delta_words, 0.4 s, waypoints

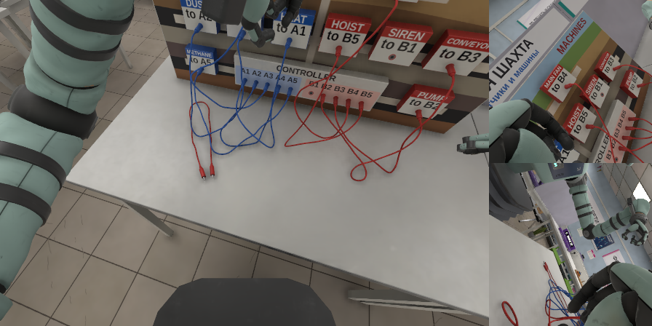R 445 360 251, -46 84 28, -89 -44 -15, 8, tips 15 25 90, 15 54 91, 6 37 62. L 43 147 291, 21 95 23, -73 31 -60, 6, tips 15 -25 90, 15 -53 92, 6 -36 62. Base. Head 0 46. Camera 501, 0 85 52, 100 0 0

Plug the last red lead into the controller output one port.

R left 45 up 12 near 40 tipaway 3 ccw 30 tipright 4 open 1t500501500i500500500m500500500 L up 1 tipaway 0 open 1t501500500i500500500m500500500 B500500500 E500500
